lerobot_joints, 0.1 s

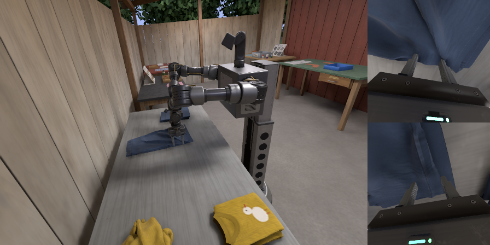R joints 100 19 -119 111 -63 -1 -2, 466 -154 40, 1 -1 -100, 2 -100 1, 60. L joints 96 4 -119 96 -61 3 98, 490 58 17, 1 0 -100, -99 -13 -1, 54. Torso joints 701. Base. Camera 519 1069 680, -7 -89 -45, -99 13 -9
{"right_j1.pos": 99.9, "right_j2.pos": 19.1, "right_j3.pos": -119.5, "right_j4.pos": 111.3, "right_j5.pos": -62.6, "right_j6.pos": -0.8, "right_j7.pos": -1.7, "right_grip.pos": 55, "left_j1.pos": 96.3, "left_j2.pos": 4.5, "left_j3.pos": -118.8, "left_j4.pos": 96.1, "left_j5.pos": -61.1, "left_j6.pos": 2.7, "left_j7.pos": 98.1, "left_grip.pos": 49, "t1.pos": 700.9, "forward.pos": 0.0, "left.pos": 0.0, "turn_left.pos": 0.0}

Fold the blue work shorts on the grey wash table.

{"right_j1.pos": 100.3, "right_j2.pos": 19.1, "right_j3.pos": -118.0, "right_j4.pos": 111.2, "right_j5.pos": -64.0, "right_j6.pos": 0.5, "right_j7.pos": 6.6, "right_grip.pos": 61, "left_j1.pos": 96.0, "left_j2.pos": 4.3, "left_j3.pos": -119.0, "left_j4.pos": 96.1, "left_j5.pos": -61.1, "left_j6.pos": 2.4, "left_j7.pos": 98.1, "left_grip.pos": 49, "t1.pos": 700.7, "forward.pos": 0.0, "left.pos": 0.0, "turn_left.pos": 0.0}
